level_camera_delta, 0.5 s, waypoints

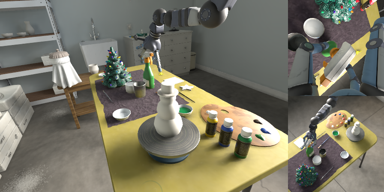R 2 225 913, -29 88 38, 79 0 61, 59, tips 0 -37 146, 110 0 133, 0 38 146, -115 0 129. Camera 1153, -4 45 89, 100 8 0

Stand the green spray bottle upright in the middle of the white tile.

R500500500500500500484t500510500i504500496m500493500r501500501
